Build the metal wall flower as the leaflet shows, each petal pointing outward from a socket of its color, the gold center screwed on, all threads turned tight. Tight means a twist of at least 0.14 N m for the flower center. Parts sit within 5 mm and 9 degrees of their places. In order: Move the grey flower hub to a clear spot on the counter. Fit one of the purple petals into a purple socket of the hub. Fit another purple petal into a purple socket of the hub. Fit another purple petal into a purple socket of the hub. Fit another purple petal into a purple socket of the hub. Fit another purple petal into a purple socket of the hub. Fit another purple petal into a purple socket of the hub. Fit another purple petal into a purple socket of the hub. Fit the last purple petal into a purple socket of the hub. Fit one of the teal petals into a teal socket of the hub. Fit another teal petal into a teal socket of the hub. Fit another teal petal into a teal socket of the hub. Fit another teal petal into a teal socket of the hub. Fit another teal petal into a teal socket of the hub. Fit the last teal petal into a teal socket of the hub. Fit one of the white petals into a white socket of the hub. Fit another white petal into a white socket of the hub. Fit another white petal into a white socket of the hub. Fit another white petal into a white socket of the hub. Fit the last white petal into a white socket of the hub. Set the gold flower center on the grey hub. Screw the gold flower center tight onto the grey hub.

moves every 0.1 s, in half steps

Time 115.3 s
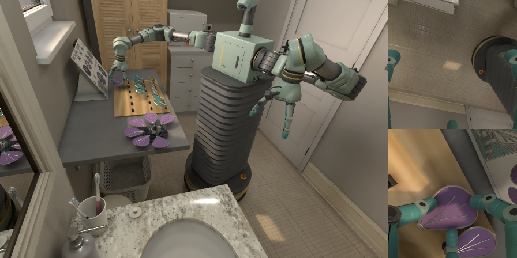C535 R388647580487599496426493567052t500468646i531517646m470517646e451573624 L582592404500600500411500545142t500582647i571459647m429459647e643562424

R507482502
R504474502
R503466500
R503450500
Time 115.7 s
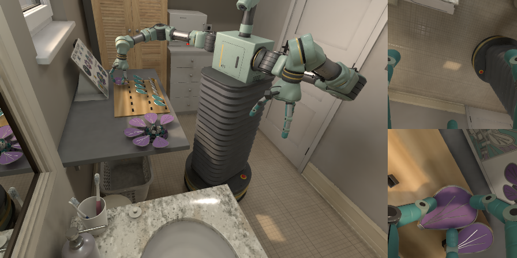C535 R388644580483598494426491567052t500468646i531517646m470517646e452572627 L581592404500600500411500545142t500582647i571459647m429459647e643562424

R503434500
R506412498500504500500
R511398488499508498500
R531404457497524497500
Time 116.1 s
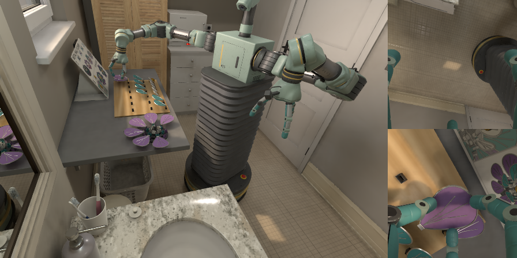C535 R389633580483598494427492568052t500468646i531517646m470517646e453567628 L581592404500600500411500545142t500582647i571459647m429459647e643562424

R554422422493542492500
R572450390489568491500
R580474373487590488500
R581488364487608485500
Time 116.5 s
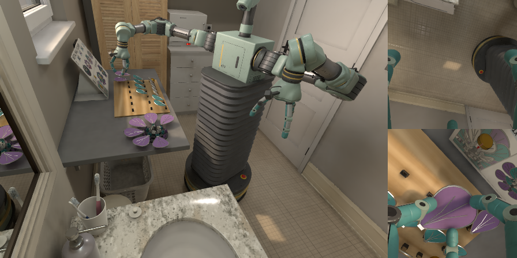C535 R397623566486599494450498586052t500468646i531517646m470517646e451563623 L582592404500600500411500545142t500582647i571459647m429459647e643562424

R581496361486616483500e473496410
R581498361487620482500
R582498363487622482500
R584496364487622482500
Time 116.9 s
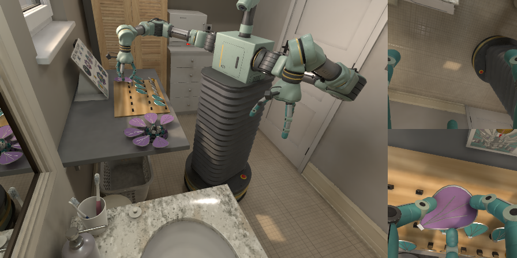C535 R410623544491599495510506599052t500468646i531517646m470517646e447563610 L581592404500600500411500545142t500582647i571459647m429459647e643562424

R585498366490622482500
R589498368491622481500
R592498368494622481500
R596498369496622483500
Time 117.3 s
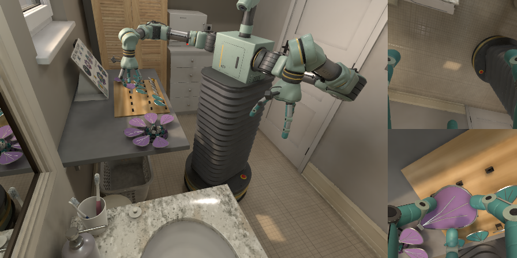C535 R423623522497600494569507572052t500468646i531517646m470517646e445565594 L582592404500600500411500545142t500582647i571459647m429459647e643562424

R600498371497622481500
R606498374500622482500
R611498375501622480500
R615498377503622482500
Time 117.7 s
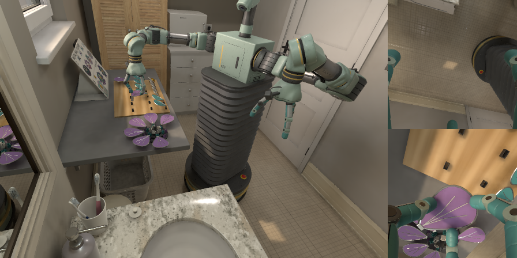C535 R439623502503600493599499516052t500468646i531517646m470517646e446569576 L582592404500600500411500545142t500582647i571459647m429459647e643562424

R619498378504622480500
R621498380506622482500
R622498381507622481500
R625498381510622481500
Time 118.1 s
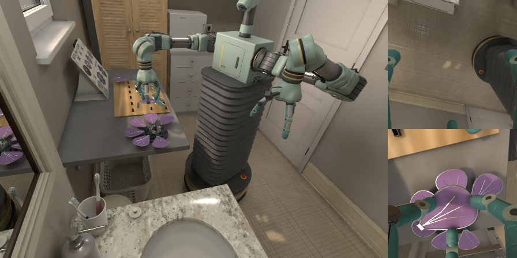C535 R457623482508599493587490453052t500468646i531517646m470517646e451574557 L582592403500600500411500545142t500582647i571459647m429459647e643562424

R626498383510620481500
R629498380511618480500
R626500380511610482500
R619512384511592485500
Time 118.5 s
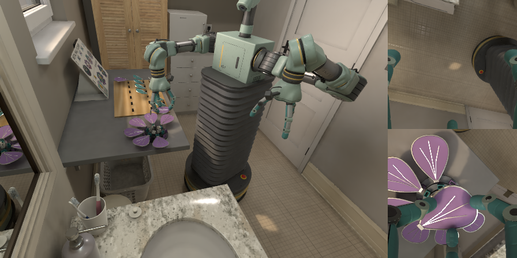C535 R477624463514599492541487410052t500468646i531517646m470517646e462578537 L582592403500600500411500545142t500582647i571459647m429459647e643562424

R605528396509570489500
R578552425506544492500
R547572454502524496500e560556451
R521576479
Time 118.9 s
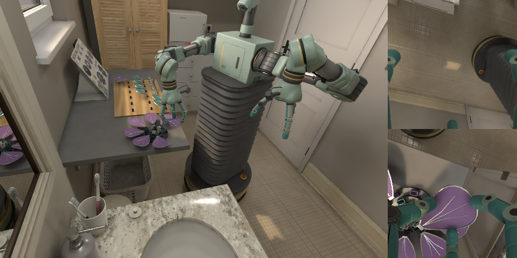C535 R490630449516598492511491401052t500468646i531517646m470517646e475583523 L582592403500600500411500545142t500582647i571459647m429459647e643562424

R509568495
R503546500
hold
hold
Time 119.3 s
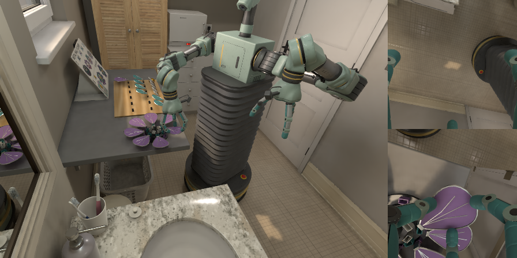C535 R491639447516598492509490401052t500468646i531517646m470517646e477590523 L582592404500600500411500545142t500582647i571459647m429459647e643562424

hold
hold
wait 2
R500496506
R498496507
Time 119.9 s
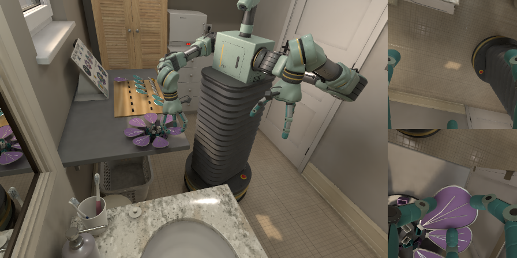C535 R491640447516598491509490401052t500468646i531517646m470517646e477590523 L582592404500600500411500545142t500582647i571459647m429459647e643562424

hold
hold
hold
hold
R500504503500502500500
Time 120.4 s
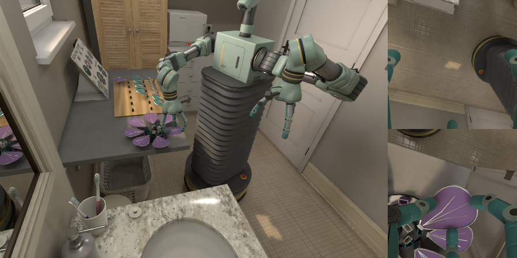C535 R491640448516598491509490401052t500468646i531517646m470517646e477590523 L582592404500600500411500545142t500582647i571459647m429459647e643562424

R498512504
R500518503502502499500
R501518504
R501516504
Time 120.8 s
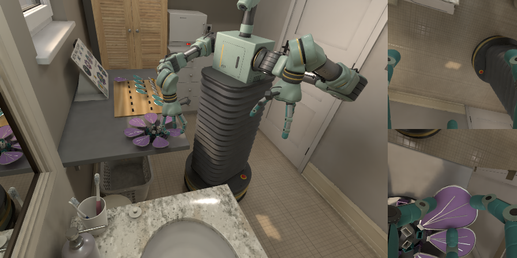C535 R491643448517598492508490401052t500468646i531517646m470517646e477592523 L582592404500600500411500545142t500582647i571459647m429459647e643562424

R501512504
R501510504
R500510503
hold
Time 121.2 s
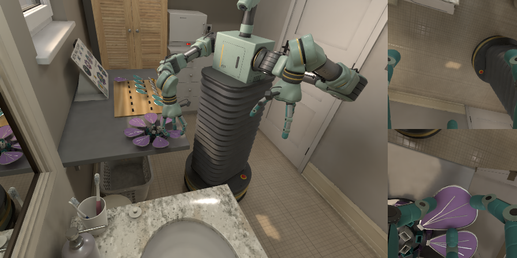C535 R491645448517598492508491401052t500468646i531517646m470517646e478593523 L582592404500600500411500545142t500582647i571459647m429459647e643562424

hold
hold
hold
R501502504
R501506504
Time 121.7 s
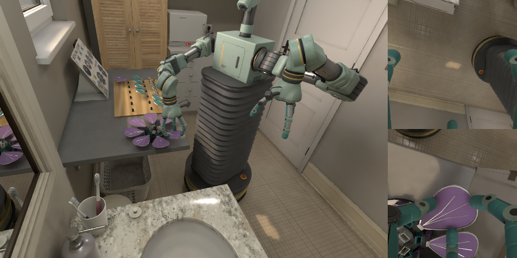C535 R491645448517598492508491401052t500468646i531517646m470517646e478593523 L582592404500600500411500545142t500582647i571459647m429459647e643562424

R501510504
R501508504
Rt500505499i489495497m510494497
Rt500497500i497500499m502499499
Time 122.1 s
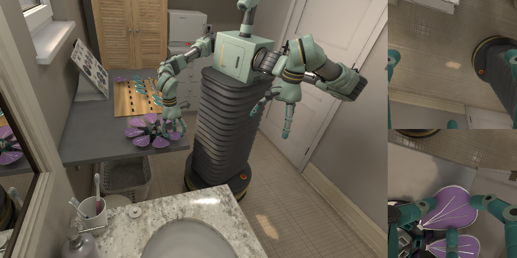C535 R491647448517598492508491401052t500468646i531517646m470517646e478594523 L582592404500600500411500545142t500582647i571459647m429459647e643562424

Rt500492501i503503500m496503500
Rt500491500i504504500m495504500
R500498503t500494501i505504501m494504501
R500498503t500498500i503502500m497502500
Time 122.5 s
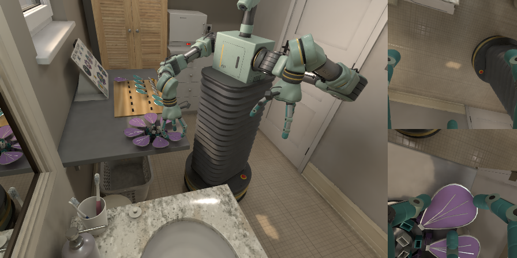C535 R491647448517598492508491401065t500459647i535520647m465520646e478594523 L582592404500600500411500545142t500582647i571459647m429459647e643562424

Ri501500500m499500500
R501494504
R498478504
R494458508
R488432513
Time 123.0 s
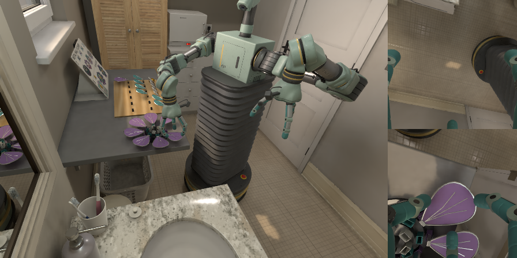C535 R490644448517598492508491401066t500459646i535520647m465520646e478593523 L582592403500600500411500545142t500582647i571459647m429459647e643562424

R481414524498498501500
R467406547498488501500
R449408573495474504500t500499500i501501500m499501500
R429432604494450508500
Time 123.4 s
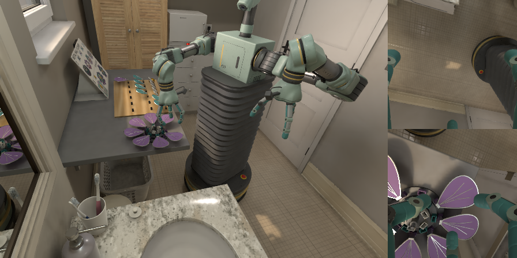C535 R485630455516598492516489402066t500459646i536521647m464520646e471586528 L582592403500600500411500545142t500582647i571459647m429459647e643562424

R413458628491428511500t500499500
R403482645488406513500
R398492649489390515500
R398496651487380516500
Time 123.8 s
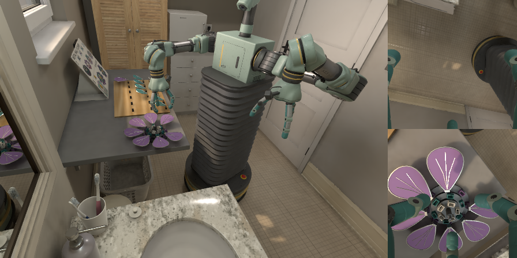C535 R470627476512599492561486422068t500458646i536521647m464521646e456581547 L582592404500600500411500545142t500582647i571459647m429459647e643562424

R400498650490378516500
R400498650490376516500e450472644
R398498651492376515500
R398498651493374517500
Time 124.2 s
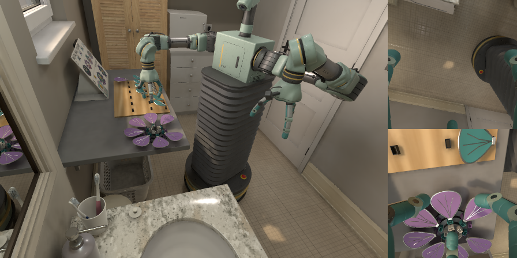C535 R454627499508599493597491477068t500458646i536521647m464521646e447576570 L582592404500600500411500545142t500582647i571459647m429459647e643562424

R398498651495374515500
R397498650495374515500
R397496650497374515500
R397496650497374515500
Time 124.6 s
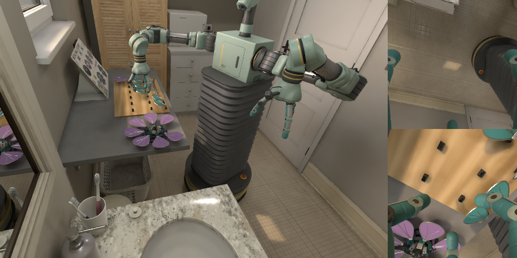C535 R438627522503600494590499543068t500458646i536521647m464521646e445571593 L582592404500600500411500545142t500582647i571459647m429459647e643562424

R398496649500374516500
R400498650500374516500
R400498650502374514500
R397498650503374513500
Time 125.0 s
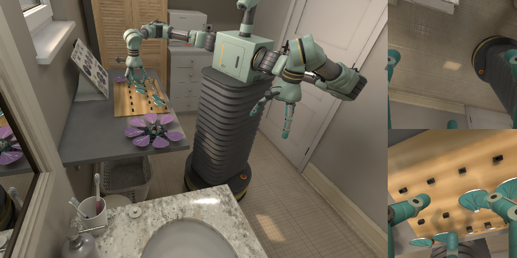C535 R422627545499600495544505590068t500458646i536521647m464521646e447567612 L582592404500600500411500545142t500582647i571459647m429459647e643562424

R397498650505374515500
R397498650507374515500
R398498649507376515500
R398498649509378513500
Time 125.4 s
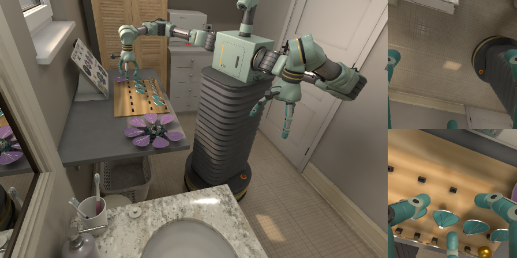C535 R406627568494600496479503598068t500458646i536521647m464521646e452565625 L582592404500600500411500545142t500582647i571459647m429459647e643562424

R398500649509384513500
R403508645509400511500
R408520635508420509500
R422540615507446508500
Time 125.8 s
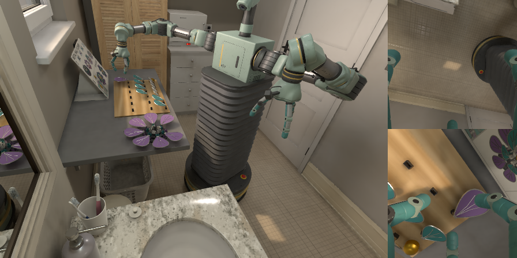C535 R390629590491600496433497574068t500458646i536521647m464521646e454566631 L582592404500600500411500545142t500582647i571459647m429459647e643562424

R437556592504468505500
R457564561503484503500
R473562536
R487544519
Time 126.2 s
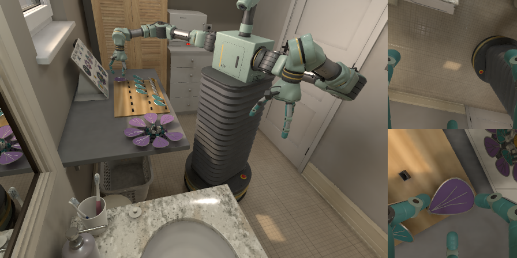C535 R383639600491599496426495567068t500458646i536521647m464521646e453570629 L581592404500600500411500545142t500582647i571459647m429459647e643562424

hold
R500506503
hold
hold
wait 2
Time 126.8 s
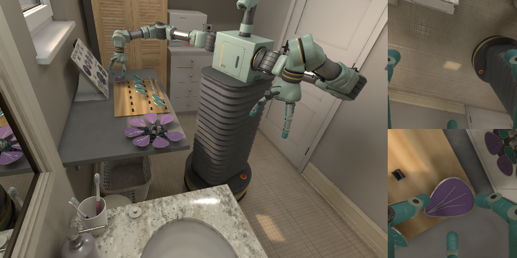C535 R382641601490599497426495567068t500458646i536521647m464521646e453571629 L581592404500600500411500545142t500582647i571459647m429459647e643562424

hold
R506498498
hold
hold
R503496500
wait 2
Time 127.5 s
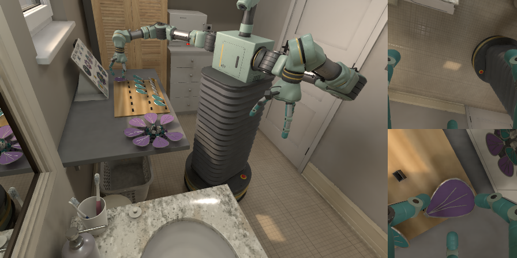C535 R383641600490599497426495567068t500458646i536521647m464521646e453571629 L581592404500600500411500545142t500582647i571459647m429459647e643562424

R497512497
R493524495
R493534495501498502500
R496532495
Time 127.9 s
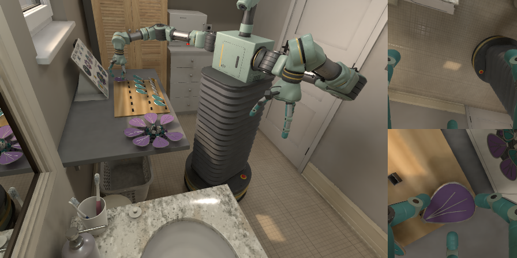C535 R382645599490599497426495567068t500458646i536521647m464521646e452572627 L581592404500600500411500545142t500582647i571459647m429459647e643562424

R499524498
R500516500
R500508500498500501500
hold
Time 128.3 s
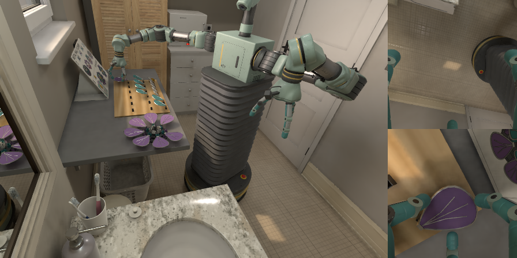C535 R381648599489599497426494566068t500458646i536521647m464521646e452574626 L581592404500600500411500545142t500582647i571459647m429459647e643562424

hold
Rt500504500i497498500m503498500
Rt500505500i496497500m504498500
hold
Rt500499500i496498500m499500500
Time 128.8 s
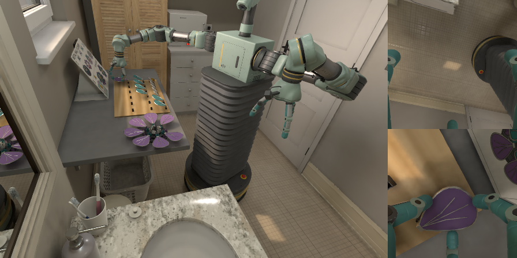C535 R381648599489599497426494567062t500462647i533519647m466520646e452574626 L582592404500600500411500545142t500582647i571459647m429459647e643562424

Rt500502500i498499500m502499500
Rt500506498i493496498m507495498
Rt500507499
Rt500506499i493496498m507496499
Rt500504500i493497499m507496499
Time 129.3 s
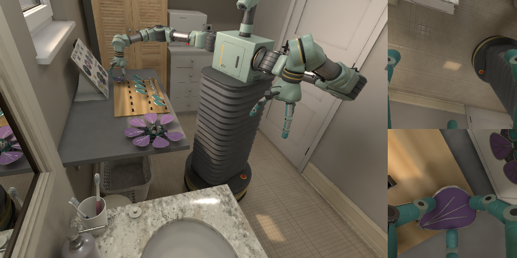C535 R381648599489599497426494567053t500467645i530517646m469517646e452574626 L582592404500600500411500545142t500582647i571459647m429459647e643562424

Rt500504499i492496498m508496498
Rt500505499i491495498m509495498
Rt500506498i490495497m510495497
Ri488494496m511494497
R504500502t500507498i487493496m513493497
R505496503498500507500t500508498i486493496m514492496
R508492503496500511500t500509497i486492495
R508486503495500512500
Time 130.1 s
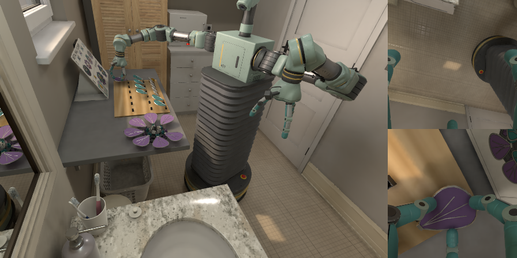C535 R381647599486599496426492567052t500467646i530516646m469517646e453574628 L581592404500600500411500545142t500582647i571459647m429459647e643562424

R507480502
R504474502
R503464500
R503448500
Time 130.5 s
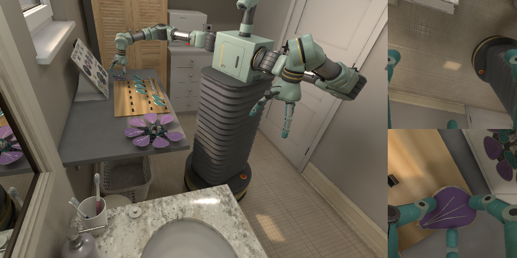C535 R382644599483598494426491567052t500467646i530516646m469517646e455573632 L581592404500600500411500545142t500582647i571459647m429459647e643562424

R503432500
R507408496500504500500
R515394484500508497500
R536404450499522496500
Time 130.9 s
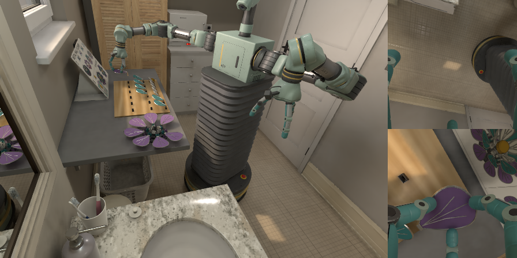C535 R383630598484598495427492568052t500467646i530516646m469517646e455569633 L581592404500600500411500545142t500582647i571459647m429459647e643562424

R559426412496538493500
R575454379494560490500
R581476361492580488500e479482452
R583488354491594487500
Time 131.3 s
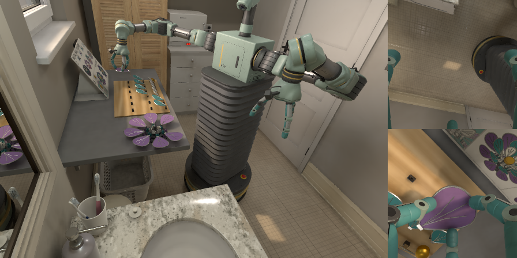C535 R393623580487599496452497588052t500467646i530516646m469517646e454565630 L581592404500600500411500545142t500582647i571459647m429459647e643562424

R583496349493600485500
R585498350493604485500
R587498350495606485500
R590498351497606487500
